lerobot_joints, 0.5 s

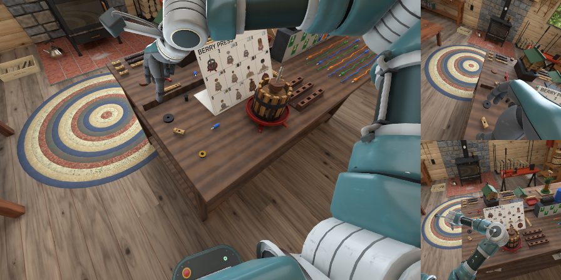R joints 118 40 -105 115 79 -57 79, 524 4 339, -3 27 -96, 99 14 1, 62, tips 15 8 125, 24 85 126, 6 85 125, -10 40 66, -22 39 59. Torso joints 720. Base. Camera 123 -23 631, 55 -17 -82, -29 -96 0
{"j1.pos": 118.3, "j2.pos": 40.4, "j3.pos": -105.2, "j4.pos": 114.7, "j5.pos": 79.4, "j6.pos": -57.3, "j7.pos": 78.7, "grip.pos": 65, "thumb_x.pos": 15.1, "thumb_y.pos": 7.7, "thumb_z.pos": 124.5, "index_x.pos": 24.2, "index_y.pos": 85.0, "index_z.pos": 125.5, "middle_x.pos": 6.1, "middle_y.pos": 85.3, "middle_z.pos": 125.5, "ring_x.pos": -10.0, "ring_y.pos": 40.1, "ring_z.pos": 65.9, "little_x.pos": -21.6, "little_y.pos": 39.3, "little_z.pos": 59.5, "t1.pos": 720.2, "forward.pos": 0.0, "left.pos": 0.0, "turn_left.pos": 0.0}

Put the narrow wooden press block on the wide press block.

{"j1.pos": 118.4, "j2.pos": 40.8, "j3.pos": -105.2, "j4.pos": 114.9, "j5.pos": 79.4, "j6.pos": -57.2, "j7.pos": 78.5, "grip.pos": 65, "thumb_x.pos": 14.9, "thumb_y.pos": 7.2, "thumb_z.pos": 124.5, "index_x.pos": 24.2, "index_y.pos": 84.8, "index_z.pos": 125.5, "middle_x.pos": 6.0, "middle_y.pos": 85.7, "middle_z.pos": 125.5, "ring_x.pos": -10.0, "ring_y.pos": 39.6, "ring_z.pos": 65.6, "little_x.pos": -21.5, "little_y.pos": 38.9, "little_z.pos": 59.5, "t1.pos": 720.2, "forward.pos": 7.0, "left.pos": 75.0, "turn_left.pos": -2.3}
